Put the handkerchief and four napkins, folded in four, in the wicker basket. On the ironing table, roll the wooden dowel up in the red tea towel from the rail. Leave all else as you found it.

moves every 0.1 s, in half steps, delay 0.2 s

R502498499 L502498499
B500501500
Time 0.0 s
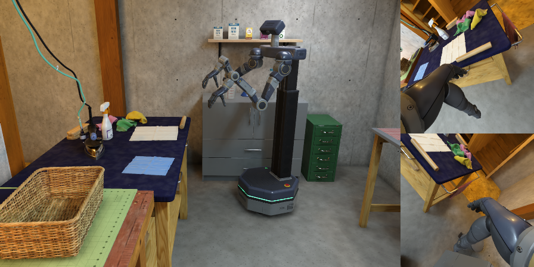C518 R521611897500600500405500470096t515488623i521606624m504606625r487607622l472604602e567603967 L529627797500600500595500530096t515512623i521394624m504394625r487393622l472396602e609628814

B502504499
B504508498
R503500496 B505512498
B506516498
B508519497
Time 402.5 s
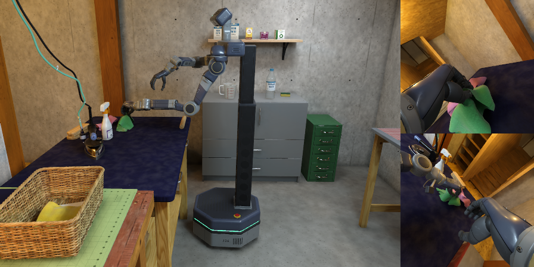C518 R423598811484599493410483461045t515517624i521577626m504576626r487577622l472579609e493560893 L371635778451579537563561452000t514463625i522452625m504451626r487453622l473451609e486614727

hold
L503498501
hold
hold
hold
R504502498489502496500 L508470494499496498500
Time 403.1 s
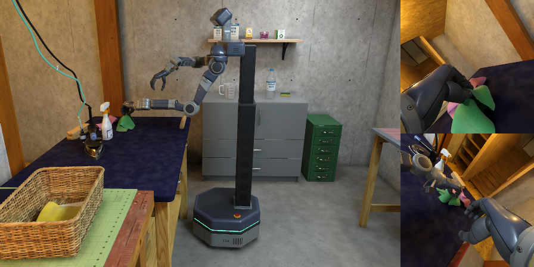C518 R423598811484599493410483461045t515517624i521577626m504576626r487577622l472579609e493560893 L371635778451579537563561452000t514463625i522452625m504451626r487453622l473451609e486614727

R506506499479506493500i500499500 L513442491498492496500
R509508500474506493500 L520432490497492495500
R506508499474506493500 L522432489497492495500
R506508499474506493500 L522432487497490495500
R506510499476506492500l500499500 L523434484496490496500
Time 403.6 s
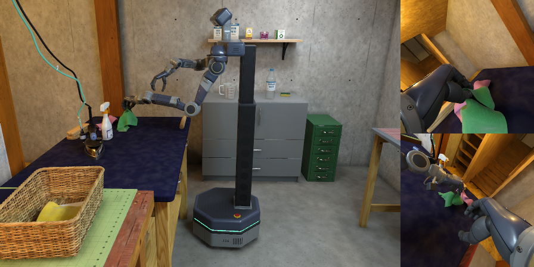C518 R424600810489597478407482467044t515517624i521576626m504576626r487577622l472579609e497566895 L374624776452581533567559454000t514463625i522452625m504451626r487453622l473451609e488615726

R506510499476506492500e523528502 L525434483496492496500
R505510497474506493500e525528501 L526432485497492495500
R506510499474506493500 L531430485496488496500
R508510498476506492500t500501500m500499500r500499500 L536428482494486496500
R508510498476506492500 L539428481494486496500e484490499
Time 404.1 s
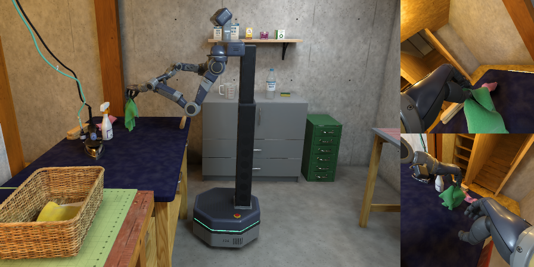C518 R425603809494588454404482478044t515517624i521576626m504576626r487577622l472579609e507577896 L381603772453585525574553459000t514463625i522452625m504451626r487453622l473451609e487615728

R506510499476506492500 L542428481493486495500
R505510497476506492500 L545428478493486495500
R507510496476506492500i500499500l500499500 L548430479493486495500
R508512498474506493500 L547436481493486495500
R508512498474506493500 L545440482494486496500
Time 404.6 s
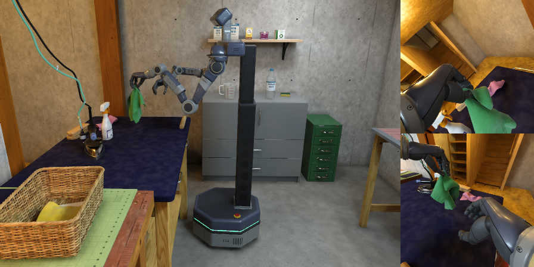C518 R427606808498575434402486488043t515518624i521576626m504575626r488576622l472578609e514586893 L393584765454588513582548467000t514463625i522452625m504451626r487453622l473451609e482611729

R508510498476506492500 L540446482494486496500
R507510496476506492500i500499500m500499500e522528485 L539450483494488496500
R507512496476506492500t500501500e522530482 L539454485494490496500
R507512496476506492500e525534479 L539456485495490498500
R507512496474506493500e525534474 L537458484495488498500
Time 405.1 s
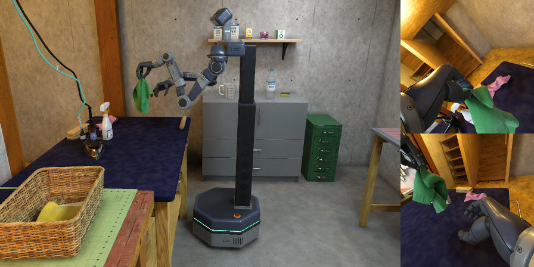C518 R428608808498557418400492496042t515518624i521575626m504575626r488576622l472578609e522596889 L404569761456590502587543475000t514463625i522452625m504451626r487453622l473451609e474604732

R508512498474506493500r500499500l500499500e524534472 L535462485496488496500
R508512498476504492500e524534468 L536466487496488496500
R507510496479504493500e520532468 L534470488495490498500
R504504496487504495500e511518481 L521482492
L507494496499498498500
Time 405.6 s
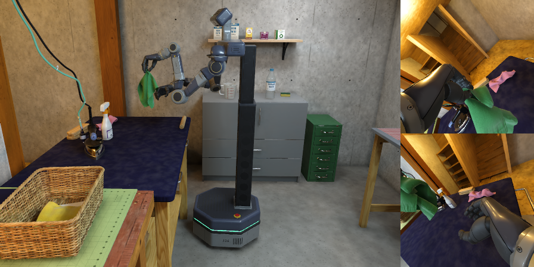C518 R430611807497536407400499502041t515519624i521574626m504574626r488575622l472577609e530606881 L414559757458590493590541483000t514463625i522452625m504451626r487453622l473451609e467596734

R502500499
L502500499
hold
R504498498
hold
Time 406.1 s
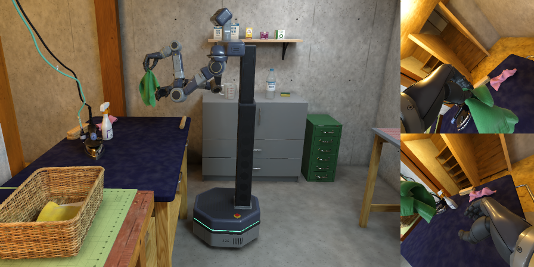C518 R430611807497534406400500503041t515519624i521574626m504574626r488575622l472577609e530606880 L415559757459591492590540484000t514463625i522452625m504451626r487453622l473451609e466595735

R504498498
hold
hold
hold
hold
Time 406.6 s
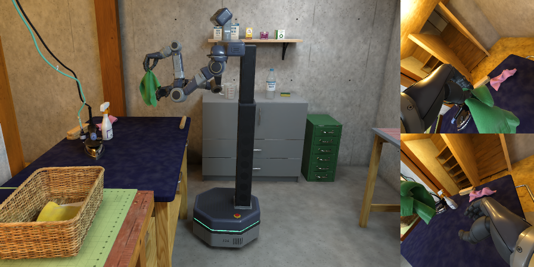C518 R430611806497534406400500503041t515519624i521574626m504574626r488575622l472577609e531606880 L415559757459591492590540484000t514463625i522452625m504451626r487453622l473451609e466595735

hold
hold
hold
hold
hold
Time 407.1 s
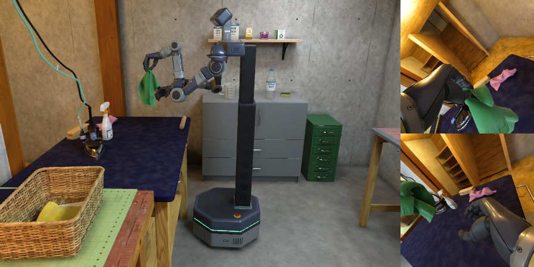C518 R430611806497534406400500503041t515519624i521574626m504574626r488575622l472577609e531606880 L415559757459591492590540484000t514463625i522452625m504451626r487453622l473451609e466595735

hold
hold
hold
hold
hold
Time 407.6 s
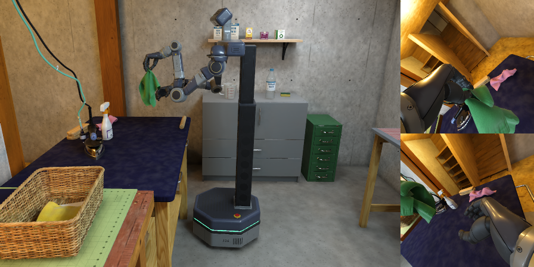C518 R430611806497534406400500503041t515519624i521574626m504574626r488575622l472577609e531606880 L415559757459591492590540484000t514463625i522452625m504451626r487453622l473451609e466595735

hold
hold
hold
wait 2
R497490481491502495500i500499500m500499500r500499500 L497500504498508501500
R492482466481504489500l500499500 L493502508498516501500
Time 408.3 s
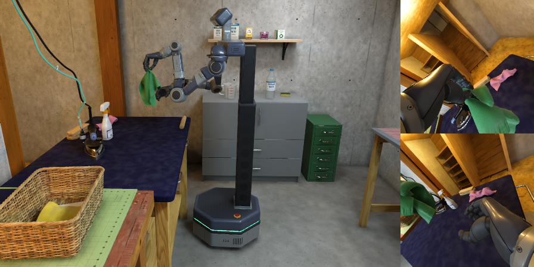C518 R430611806497534406400500503041t515519624i521574626m504574626r488575622l472577609e531606880 L415559757459591492590540484000t514463625i522452625m504451626r487453622l473451609e466595735

R491478460480506487500t500505499i500497499m500498499r500499500 L491502509501520502500
R491478460480506487500t500502500i500499500m500499500r500499500l500498500 L491502509503520501500
R491478460479504488500t500503500i500497500m500498500e477502494 L491502509502520499500
R492478461479506488500t500500501i499500500m500499500r500499500 L494502510500520500500
R493480463480506487500t500504500i500498500r500499500 L494502510500518500500
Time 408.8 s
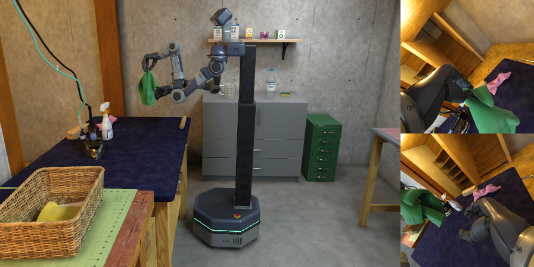C518 R427607798496521402401510506036t515521624i521572625m504573625r488574622l472576609e527607878 L412559759457590498587540471000t514463625i522452625m504451626r487453622l473451609e467596734

R492480461480506487500t499500500i500499500r500499500l500499500 L492502511501518502500
R491478460480506487500i501500500r500499500 L492500511501520502500
R491478460479506488500t499500500i500499500r500499500 L491502509500520500500
R492478461479506490500i500501500m500499500r500499500e473500491 L491502509500518500500
R492478461481506489500t501500500i499500500m499500500r500499500l500499500 L492502511500518500500
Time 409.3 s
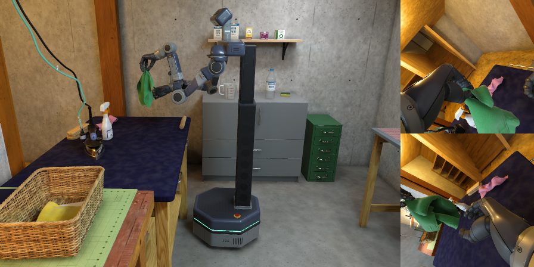C518 R424599787492500400403525508034t515522624i521571625m504572625r488572622l472574609e519608875 L409560763458590507579540454000t514463625i522452625m504451626r487453622l473451609e467597732

R492478461480506487500t501505500i500497500m500499500r500499500 L492502511500520500500
R494480465480506487500t501500500i500499500 L492500511501518502500
R498488479488502493500 L496500506501510502500
R501496493t500498500
Ri500501500
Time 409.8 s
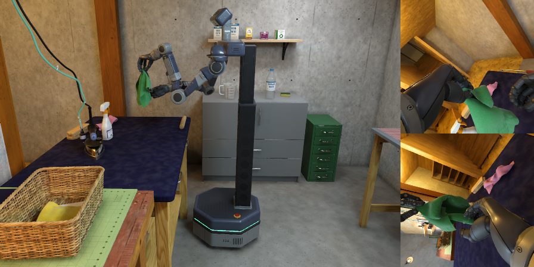C518 R421594777486483403407536507031t515525624i521569625m504571625r488571622l472573609e513610871 L406561767460590514570540441000t514463625i522452625m504451626r487453622l473451609e467597731

hold
hold
hold
hold
R500498500
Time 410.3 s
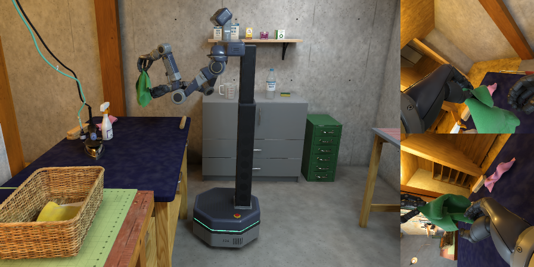C518 R421593777486482403407537507033t515523624i521570625m504571625r488571622l472573609e513609871 L406561767459590514570540441000t514463625i522452625m504451626r487453622l473451609e467597731

hold
hold
R504500498
hold
hold
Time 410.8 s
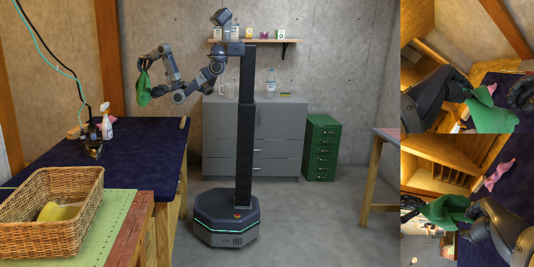C518 R420593777486482403407537507033t515523624i521570625m504571625r488571622l472573609e513609871 L406561767460590514570540441000t514463625i522452625m504451626r487453622l473451609e467597731

R502498499
hold
hold
hold
hold
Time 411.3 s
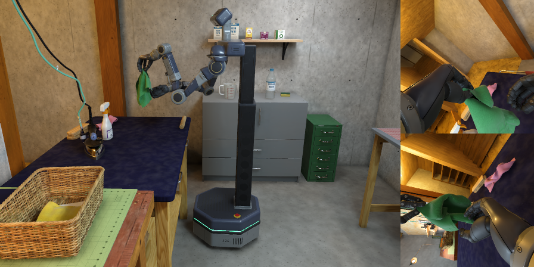C518 R420594777486482403407537507033t515523624i521570625m504571625r488571622l472573609e513609871 L406561767460590514570540441000t514463625i522452625m504451626r487453622l473451609e467597731

hold
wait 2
R500486482t500502500i500499500r500499500l500498500
R499474467t500506499i500497499m500499500r500498500
R499474462t500501500i500499500m499500500
R498482465t500506499i500497500m500498500
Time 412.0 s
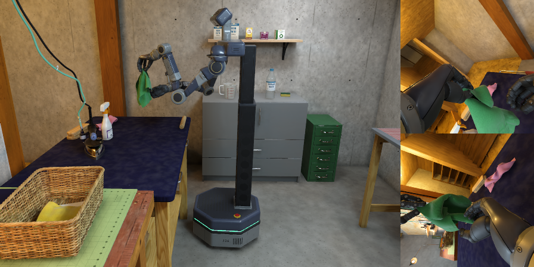C518 R420592774486482403407537507032t515524624i521570625m504571625r488571622l472572609e511611868 L406561767459590514570540441000t514463625i522452625m504451626r487453622l473451609e467597731

R498486468500502500500t499500500i500501500m500499500
R498488468t500506499i500497500m500498500r500495500l500495500
R498492470t500497501i500501500r500499500l500499500
R499494471r500501500
R497494472i500501500
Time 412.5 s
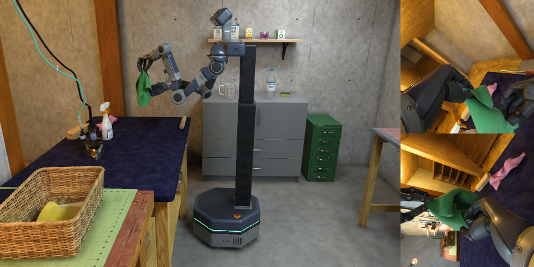C518 R419587765485482403407537507024t515530623i521567625m504569625r488567622l472569609e508614858 L406561767459590514570540441000t514463625i522452625m504451626r487453622l473451609e467597731

R498496474
R502498486
R503498496
hold
hold
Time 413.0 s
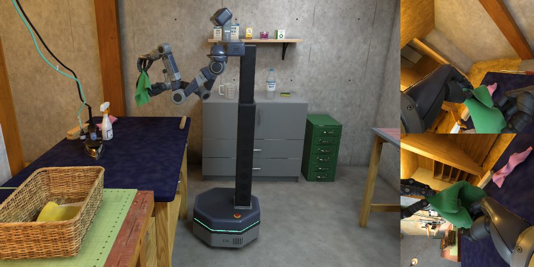C518 R418587759485482403407537508028t515526625i521568625m504568625r488569622l472570609e505615854 L406561766460590514570540441000t514463625i522452625m504451626r487453622l473451609e467597731

hold
hold
hold
hold
hold
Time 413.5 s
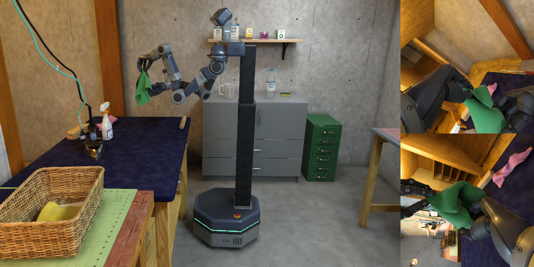C518 R418587759485482403407537508028t515526625i521568625m504568625r488569622l472570609e505615854 L406561767460590514570540441000t514463625i522452625m504451626r487453622l473451609e467597731

hold
hold
hold
hold
hold
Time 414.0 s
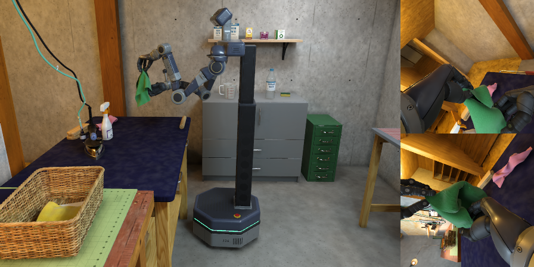C518 R418587759485482403407537508028t515526625i521568625m504568625r488569622l472570609e505615854 L406561767460590514570540441000t514463625i522452625m504451626r487453622l473451609e467597731

Rt500505500i500497500m500496500r500496500l500495500
Rt500506500i500496500r500495500
Rt500506500i500496500m500495500r500495500l501495500
Rt500505500i500496500m500495500r500495500l501494500
Rt500505500i500496500m500495500r500495500l500495500
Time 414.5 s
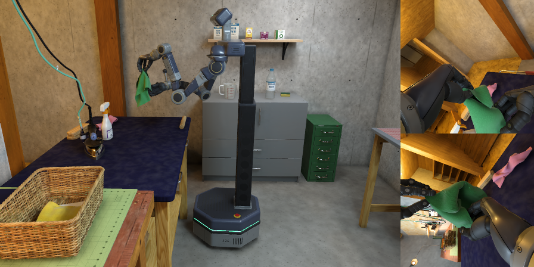C518 R418587759485482403407537508020t515530625i521565625m504565625r488565622l472566609e505615854 L406561767460590514570540441000t514463625i522452625m504451626r487453622l473451609e467597731

Rt500505500i500496500m500495500r500495500l500495500
Rt500505500i500495500m500495500r500495500l500495500
Rt500505500i500495500m500495500r500495500l500495500
Rt500505500i500495500m500495500r500495500l500495500
Rt500505500i500495500m500495500r500495500l500495500
